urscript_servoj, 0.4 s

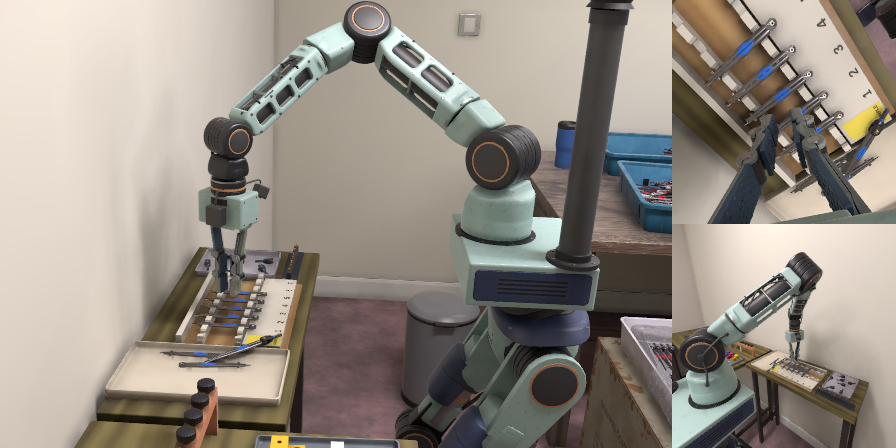R joints 36 54 58 102 -55 57 -21, 529 40 886, 1 0 -100, -91 41 -1, 18. Torso joints 368. Base. Camera 300 1355 1471, 2 -94 -33, -100 -3 4
servoj([0.6269, 0.9414, 1.0065, 1.7818, -0.9576, 0.9870, -0.3656])
rq_move(222)
set_torso([0.368])
set_base([0.000, 0.000, 0.0000])

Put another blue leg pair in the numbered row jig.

servoj([0.5529, 1.0339, 1.0950, 1.7244, -1.0424, 1.0714, -0.8117])
